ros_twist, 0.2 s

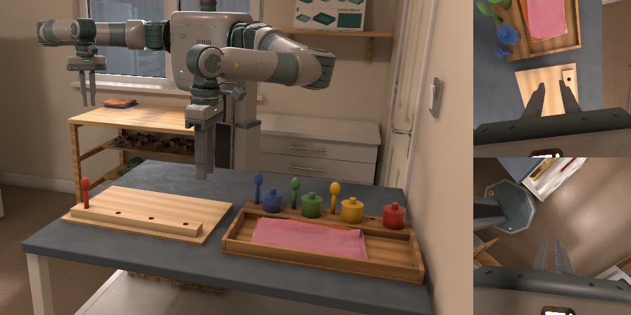R 416 -264 188, 1 0 -100, 87 -49 0, 16. L 657 451 148, 0 0 -100, 96 29 -1, 36. Base. Camera 1456 1061 505, -80 -52 -30, -55 83 3

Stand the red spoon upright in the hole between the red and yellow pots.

right_twist: {linear: {x: 0.000, y: -0.002, z: -0.001}, angular: {x: 0.00, y: 0.00, z: 0.00}}
right_gripper: {position: 0.016}
left_twist: {linear: {x: 0.103, y: -0.180, z: -0.004}, angular: {x: 0.00, y: 0.00, z: 0.00}}
left_gripper: {position: 0.036}
cmd_vel: {linear: {x: 0.000, y: 0.000}, angular: {z: 0.00}}
